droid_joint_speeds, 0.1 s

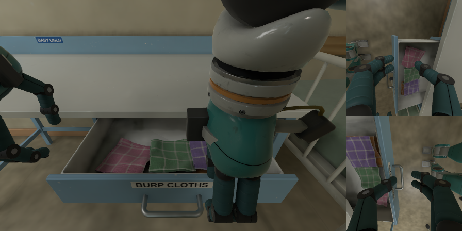R joints 81 41 -84 123 -110 83 100, 324 -61 849, 8 -2 -100, -100 0 -8, 30, tips 0 -24 145, 12 23 146, -12 23 146. L joints 95 71 -102 132 -117 62 89, 389 209 892, 29 0 -96, 96 0 29, 44, tips 0 31 146, 12 -30 147, -12 -30 146. Torso joints 483. Base. Head 0 34. Camera 197 0 1057, 83 0 -56, 0 -100 0

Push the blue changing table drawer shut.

[-0.02, -0.19, -0.17, 0.11, -0.60, 0.07, 0.39, 0.85, 0.000, 0.083, 0.001, 0.000, -0.081, 0.000, 0.000, -0.082, 0.000, 0.00, 0.01, 0.00, 0.00, 0.00, 0.00, 0.00, 0.65, 0.000, 0.000, 0.000, 0.000, 0.000, 0.000, 0.000, 0.000, 0.000, 0.000, 0.000, 0.000, 0.00, 0.00, 0.00]
